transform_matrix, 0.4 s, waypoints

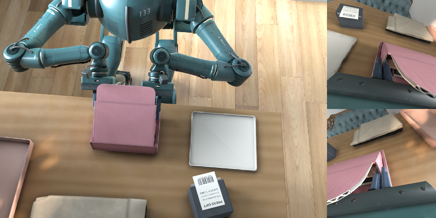R 480 -74 98, 83 2 -56, -1 -100 -5, 3. L 483 130 95, 83 -1 -55, 2 -100 4, 3. Base. Camera 1060 195 1315, -44 -3 -90, -8 100 1
right matrix: 0.560 -0.007 0.828 0.480 -0.048 -0.999 0.023 -0.074 0.827 -0.053 -0.560 0.098; gripper: 0.003
left matrix: 0.554 0.021 0.832 0.483 0.047 -0.999 -0.007 0.130 0.831 0.043 -0.554 0.095; gripper: 0.003
base: 0.000 0.000 0.000

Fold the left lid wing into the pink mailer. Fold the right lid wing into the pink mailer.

right matrix: 0.560 0.001 0.828 0.482 -0.043 -0.999 0.030 -0.073 0.827 -0.052 -0.560 0.097; gripper: 0.024
left matrix: 0.563 0.015 0.827 0.485 0.041 -0.999 -0.010 0.130 0.826 0.039 -0.563 0.093; gripper: 0.005
